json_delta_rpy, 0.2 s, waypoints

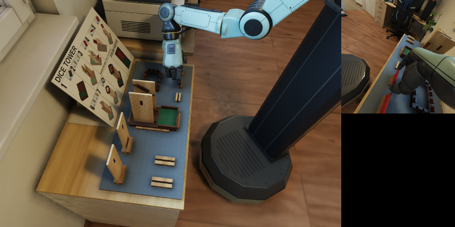R 375 -294 792, -17 12 -98, 54 84 0, 36, tips 20 18 149, 19 94 150, 8 52 90, -13 49 80. Base. Camera 735 295 1527, -26 -49 -83, -90 44 3

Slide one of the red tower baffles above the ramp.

{"arm": {"position": {"x": -0.3, "y": 0.4, "z": -1.3}, "rotation": {"roll": -0.2, "pitch": -0.2, "yaw": 0.0}, "grip": 0.33, "thumb": {"thumb_x": 0.0, "thumb_y": -0.5, "thumb_z": 0.0}, "index": {"index_x": -0.1, "index_y": 0.4, "index_z": 0.0}, "middle": {"middle_x": 0.3, "middle_y": 0.0, "middle_z": -0.5}, "ring": {"ring_x": 0.0, "ring_y": 0.1, "ring_z": 0.3}}}
